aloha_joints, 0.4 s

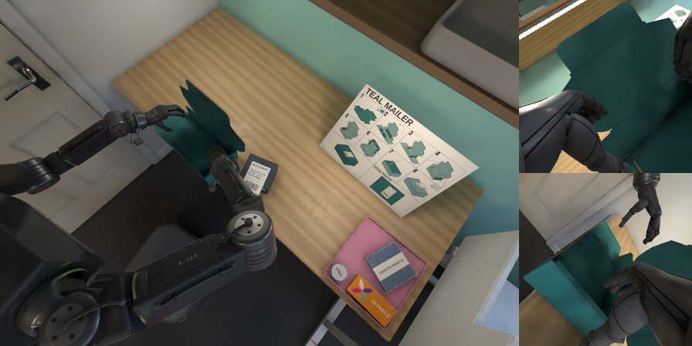R joints 83 36 -122 92 61 -13 -3, 534 -94 877, 30 -5 -95, 24 97 3, 75, tips 12 -4 105, 18 83 106, 3 83 105, -10 84 103, -23 81 89. L joints 10 25 -21 99 38 -32 -5, 564 130 917, 41 -32 -86, -80 34 -50, 71, tips 13 2 105, 18 -81 105, 3 -81 105, -10 -81 102, -23 -79 90. Torso joints 813. Base. Camera 301 -403 1736, 29 18 -94, 53 -85 1
[0.172, 0.442, -0.366, 1.736, 0.671, -0.558, -0.083, 0.87, 0.013, 0.002, 0.105, 0.018, -0.081, 0.105, 0.003, -0.081, 0.105, -0.010, -0.081, 0.102, -0.023, -0.079, 0.090, 1.442, 0.631, -2.136, 1.611, 1.070, -0.222, -0.056, 0.93, 0.012, -0.004, 0.105, 0.018, 0.083, 0.106, 0.003, 0.083, 0.105, -0.010, 0.084, 0.103, -0.023, 0.081, 0.089, 0.813, 0.000, 0.000, 0.000]

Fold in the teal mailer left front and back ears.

[0.173, 0.443, -0.365, 1.736, 0.673, -0.559, -0.083, 0.88, 0.013, 0.002, 0.105, 0.018, -0.081, 0.105, 0.003, -0.080, 0.105, -0.011, -0.082, 0.102, -0.024, -0.082, 0.089, 1.483, 0.422, -2.099, 1.485, 1.406, -0.321, -0.095, 0.97, 0.012, -0.006, 0.105, 0.018, 0.085, 0.106, 0.003, 0.086, 0.105, -0.010, 0.086, 0.102, -0.023, 0.085, 0.088, 0.812, 0.000, 0.000, 0.000]
